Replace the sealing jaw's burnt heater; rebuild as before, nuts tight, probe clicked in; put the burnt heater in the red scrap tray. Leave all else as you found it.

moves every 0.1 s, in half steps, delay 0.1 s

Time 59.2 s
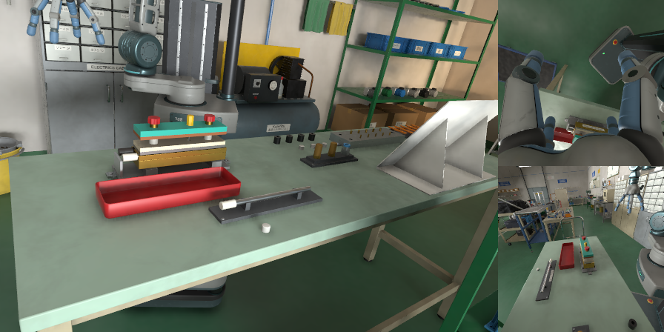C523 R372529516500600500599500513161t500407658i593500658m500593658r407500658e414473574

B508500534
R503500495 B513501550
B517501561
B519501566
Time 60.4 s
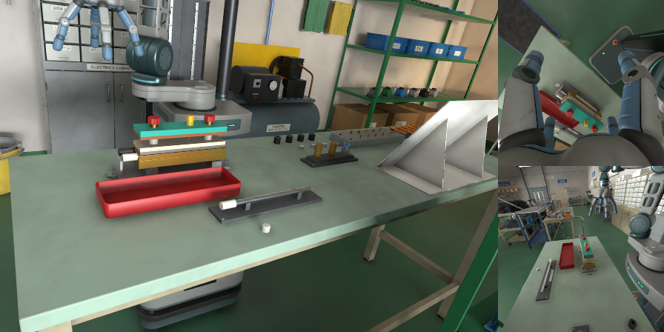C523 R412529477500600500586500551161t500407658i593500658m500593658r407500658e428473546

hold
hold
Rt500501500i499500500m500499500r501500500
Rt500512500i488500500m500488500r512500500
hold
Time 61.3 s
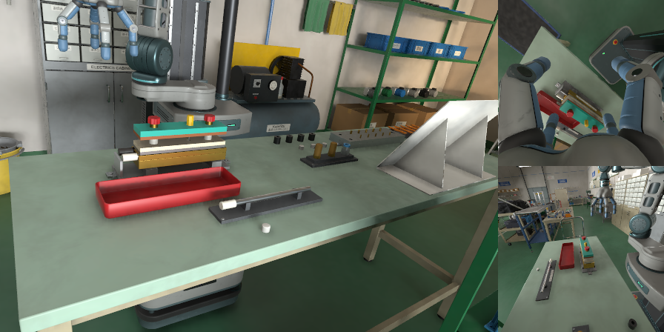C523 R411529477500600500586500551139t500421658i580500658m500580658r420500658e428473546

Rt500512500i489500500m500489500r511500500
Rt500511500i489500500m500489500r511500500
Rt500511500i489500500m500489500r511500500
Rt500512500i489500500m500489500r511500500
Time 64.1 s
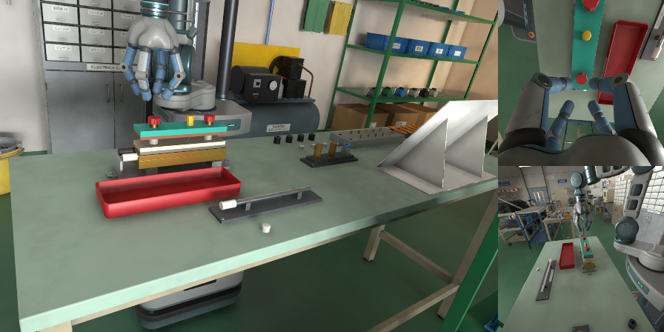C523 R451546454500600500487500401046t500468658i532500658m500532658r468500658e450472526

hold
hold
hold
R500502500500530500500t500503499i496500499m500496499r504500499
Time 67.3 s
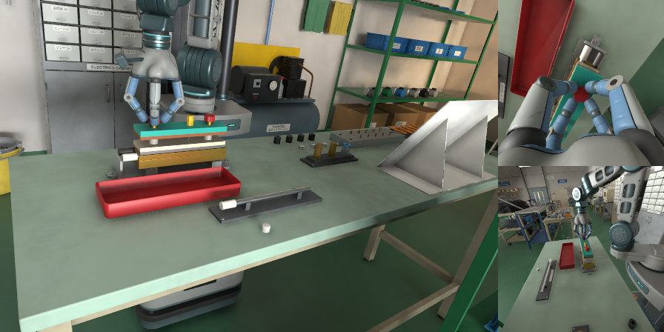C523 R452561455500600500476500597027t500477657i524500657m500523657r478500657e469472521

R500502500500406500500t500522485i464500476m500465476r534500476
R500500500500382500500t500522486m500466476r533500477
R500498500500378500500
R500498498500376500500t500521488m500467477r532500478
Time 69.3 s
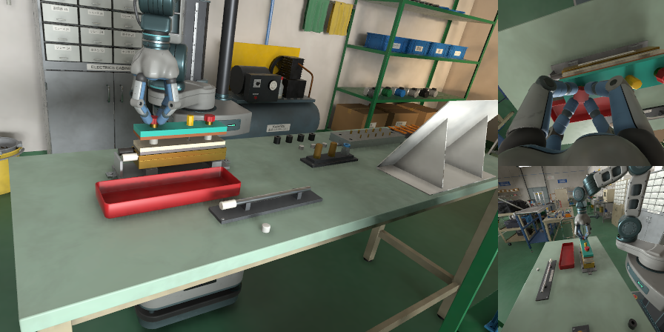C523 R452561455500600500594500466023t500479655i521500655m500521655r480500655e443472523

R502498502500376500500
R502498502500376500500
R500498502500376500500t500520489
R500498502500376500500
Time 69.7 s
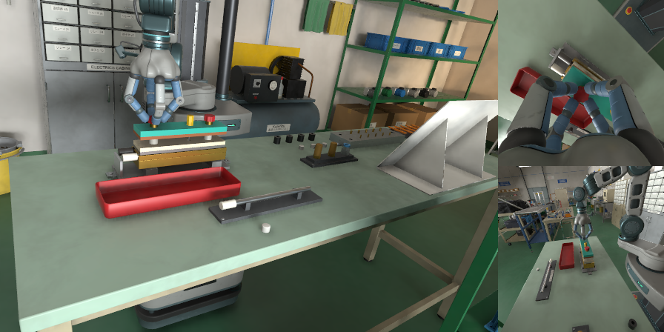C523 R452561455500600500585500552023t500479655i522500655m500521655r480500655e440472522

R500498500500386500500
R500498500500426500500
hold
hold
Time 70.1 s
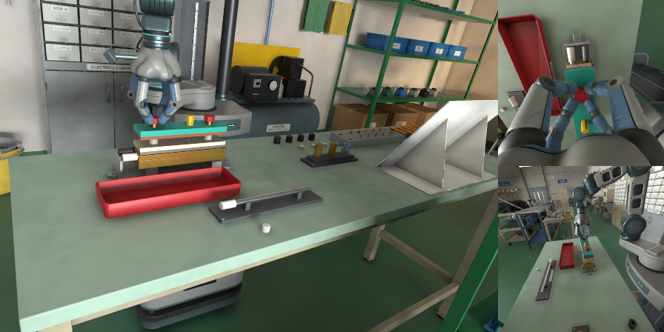C523 R452561455500600501526499597023t500479655i522500655m500521655r480500655e438473521

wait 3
R500496500
hold
Ri466501478m501466476r532501478
hold
hold
Rt500510495i482500490m500481490r518500490
Rt500501500i500500499m500501500r501500500
Rt500498500i502500500m500502500r498500500
R500496500500508500500t500496500i504500500m500504500r496500500
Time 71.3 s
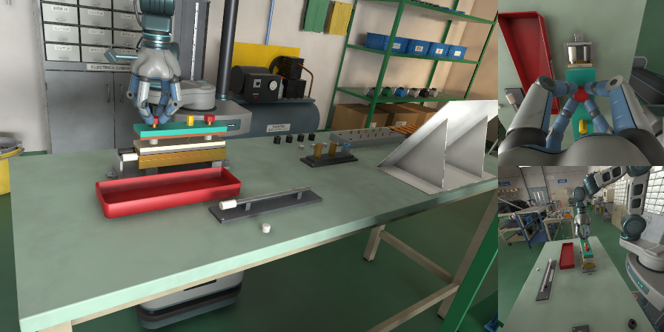C523 R452561455500600500525500597024t500478655i522500655m500521656r479500655e438473522

R500498500500546500500t500496500i503500500r496500500
R500500500500588500500t500497500m500502500
R500500500500612500500t500498500i502500500m500503500r497500500
R500500500500618502500t500497501i503500501m500504501r496500501
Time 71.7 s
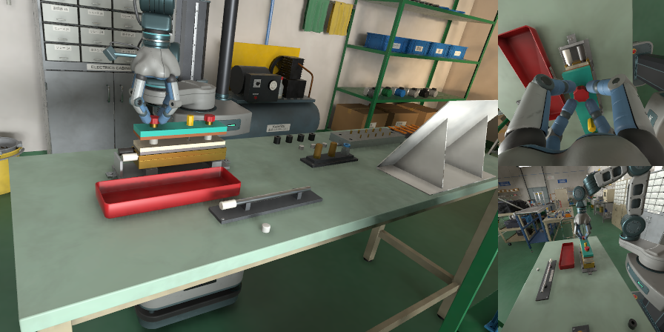C523 R452561455500600500554500584032t500474656i526500656m500525656r475500656e439472522

R500500502500618502500t500496501i504500501m500505501r495500501
R500500500500618500500e510500501
R500500500500618500500t500497501i503500501m500503501r497500501
R500500500500618500500r498500501
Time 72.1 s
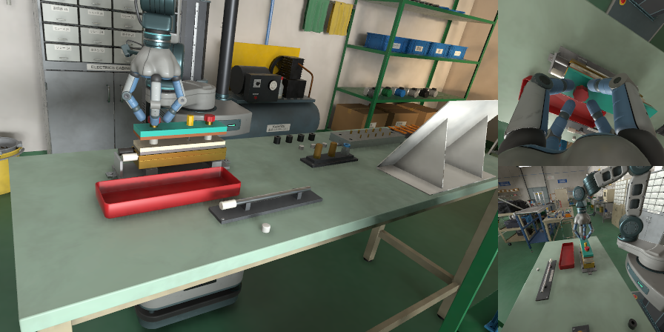C523 R452560455500600500599500515040t500470656i530500656m500530657r471500656e442472523

R502500500500618500500
R500500500500618500500
R500500500500618500500
R500500500500618500500
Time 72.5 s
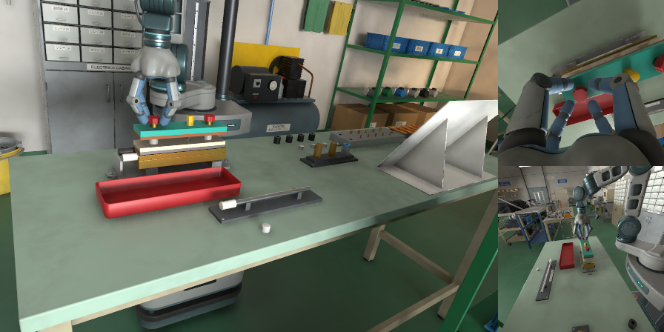C523 R452561455500600500577500436043t500469657i531500657m500531657r469500657e445472523

R500500500500616500500
R500500500500616500500
R500500500500618500500e518500499
R500500500500618500500
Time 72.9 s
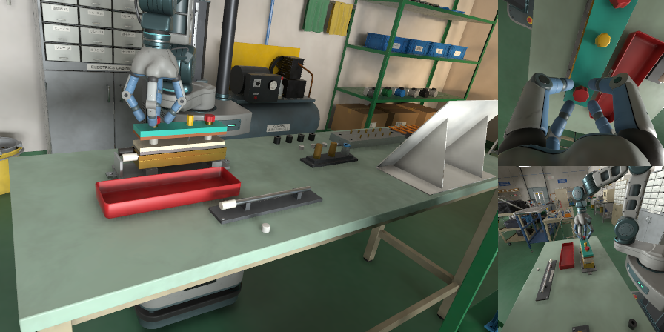C523 R452561455500600500503500400043t500469657i531500657m500531657r469500657e451472523

R500500500500618500500
R502500500500618500500
R500500500500618500500
R498498500500618500500
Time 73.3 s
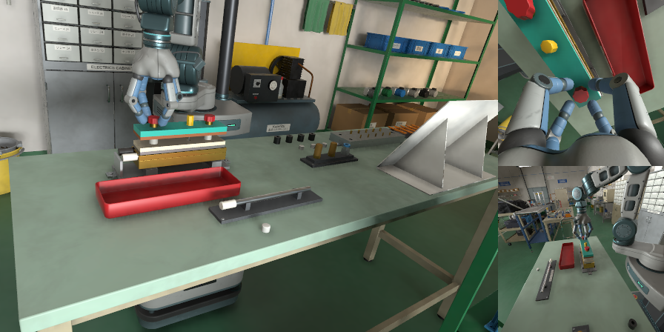C523 R452561455500600500426500432043t500469657i531500657m500531657r469500657e455472523

R500498500500616500500
R502500500500616502500
R500500500500618502500
R500500500500618500500e520500499
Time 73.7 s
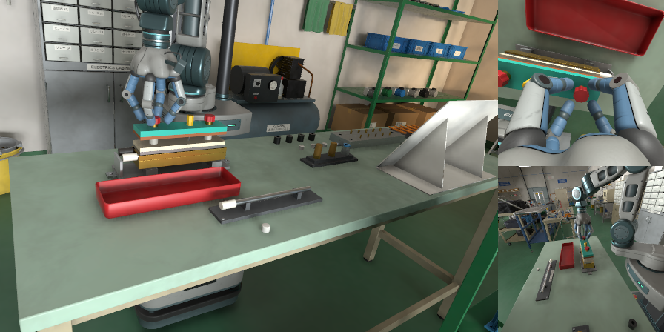C523 R452561455500600500401500510043t500469657i531500657m500531657r469500657e462472522

R500500500500618500500
R500500500500610500500
R502500500500570502500
hold
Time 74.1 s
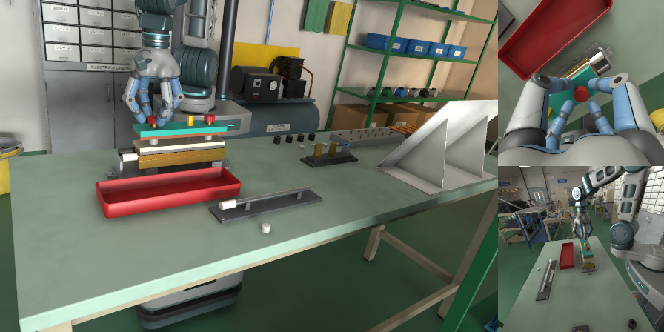C523 R452561455501600500441500581043t500469657i531500657m500531657r469500657e466472521

R498500500500504500500
hold
R500500500
Rt500511500i489500500m500489500r511500500
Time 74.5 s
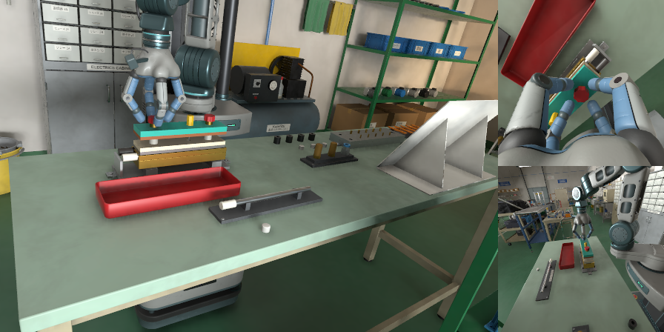C523 R452561455500600500451500587043t500469657i531500657m500531657r469500657e467472521

hold
Rt500511500i489500500m500489500r511500500
Rt500503499i495500498m500495498r506500498
R500500500500474500500t500506496i488500494m500488494r511500494
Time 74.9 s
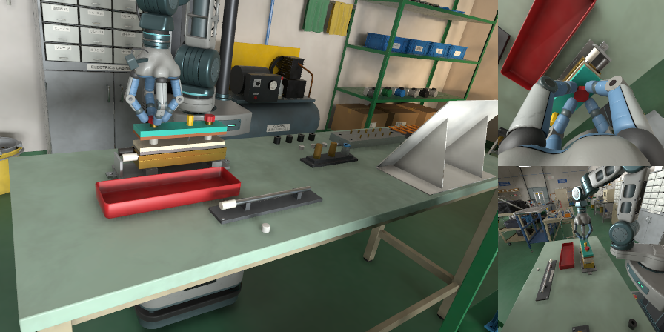C523 R452561455500600500451500587026t500478658i523500658m500523658r478500658e467472521

R500500500500430500500t500509495i485500492m500484492r515500492
R500498500500396500500m500485492
R500498500500384500500t500509495i484500492m500483491r515500492
R500498500500382500500t500510495i482500491m500481490r517500491e469500507
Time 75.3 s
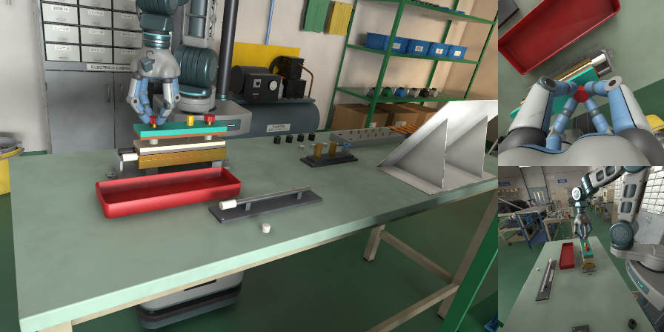C523 R452561455500600500419500559024t500479657i522500657m500522657r479500657e465472522

R500498500500382498500t500512494i480500489m500480489r519500489
R500498500500382498500
R500498498500382498500m500480489
R500498498500382500500r519500490
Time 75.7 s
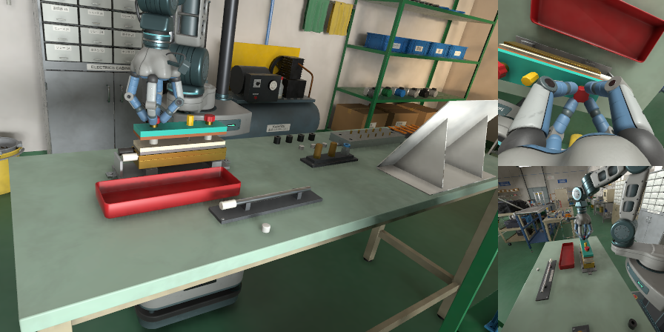C523 R452561455500600500402500478024t500479656i522500657m500522657r479500656e459472523

R500498498500382500500
R500496498500382500500
R500496498500382498500
R502498498500382498500
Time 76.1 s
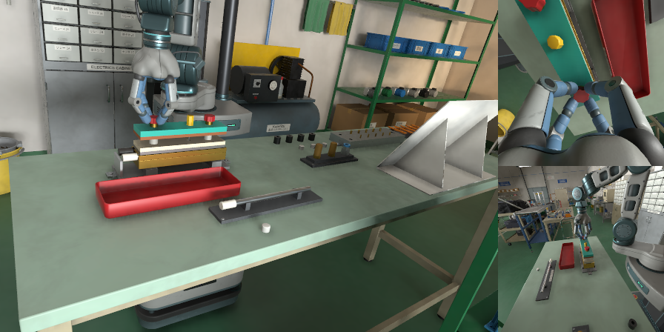C523 R452561455499600500452500412024t500479656i521500656m500521657r479500656e454472523

R502498500500382500500
R502496500500382500500e470498499
R502498500500382500500
R502498500500382500500
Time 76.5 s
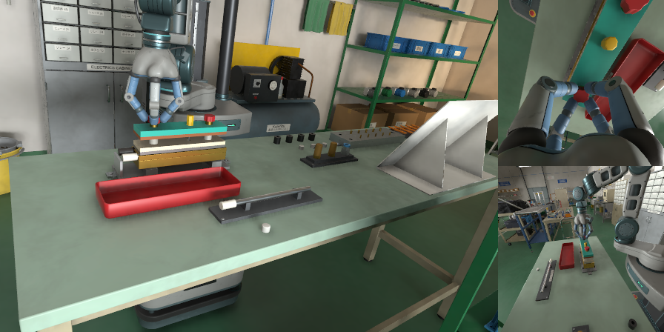C523 R452561455500600500534500406024t500479656i521500656m500521657r479500656e448472523

R502496500500382500500
R502498500500382500500
R502498500500382500500
R502498500500382500500
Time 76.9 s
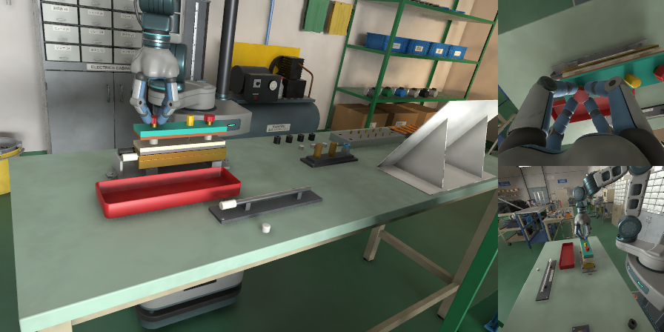C523 R452561455500600500593500464024t500479656i521500656m500521657r479500656e443472523

R502498500502382500500
R502498500500382500500
R502496500500382500500
R502496500500382500500
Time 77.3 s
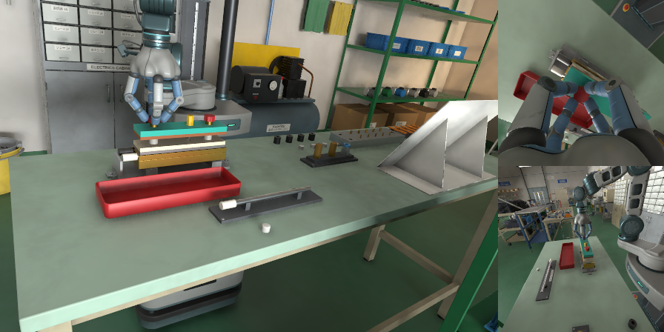C523 R452561455500600500589500546024t500479656i522500656m500521657r479500656e440472522

R502498500500382500500
R500498500500406500500
R500498500500452500500
hold
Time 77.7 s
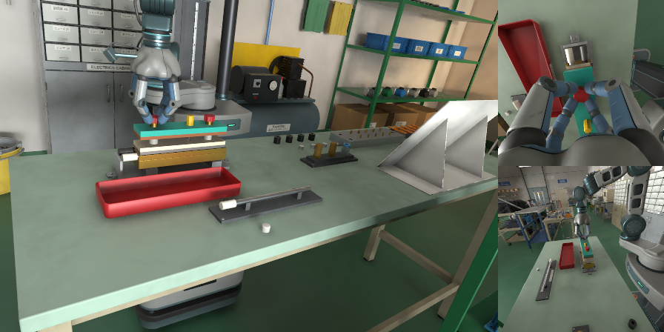C523 R452561455500600500530500596024t500479656i522500656m500521657r479500656e438472522

Rt500509496i483500491m500483491r516500492
Rt500507497i487500493m500486493r512500494
Rt500505498i490500495m500490495r509500496
Rt500502499i496500498m500496498r503500498
R500498500500508500500t500499500i501500500m500501500r499500500
R500498500500548500500t500497500i503500500m500503500r497500500
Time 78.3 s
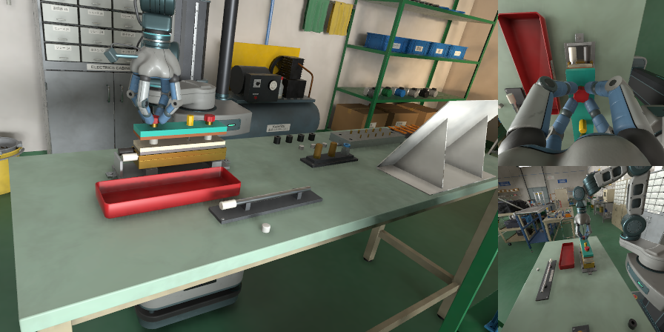C523 R452561455500600500524500597025t500478656i522500657m500522657r479500656e438472522

R500498500500592500500t500496500i504500500m500504500r496500500
R500498500500616500500
R500500500500620500500t500497500m500503500r497500500
R500500502500620500500t500497500i502500500r497500500e508500503
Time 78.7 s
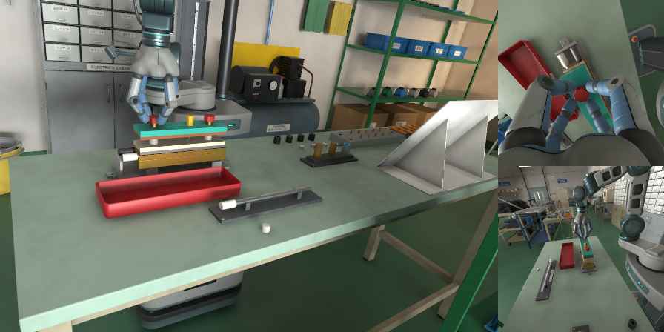C523 R452560455500600500571500570033t500475656i526500657m500526657r475500657e440472522

R500500502500620500500t500497501i502500501m500502501r497500501
R500500500500622500500
R502500498500622500500
R502500500502620500500i501500500m500501500
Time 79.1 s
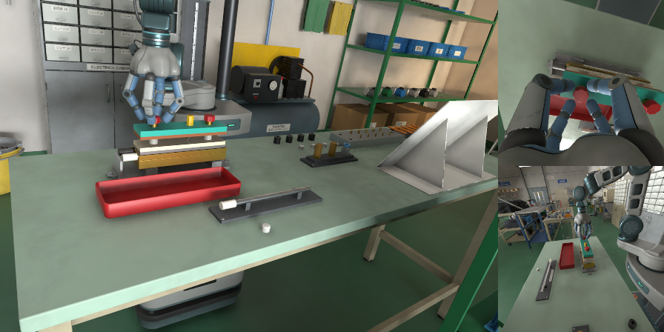C523 R452560455500600500600500491038t500471657i528500657m500528658r472500657e442472523

R500500500500620500500r499500500
R500500500500620500500
R500500500500620500500
R500500500500620500500
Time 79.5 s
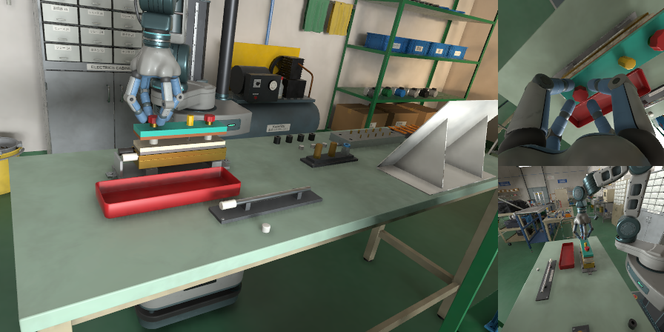C523 R452560455500600500557500418039t500471657i529500657m500529658r471500657e447472523

R500500500500620500500
R500500500500620500500e520500499
R500500500500620500500
R500500500500620500500
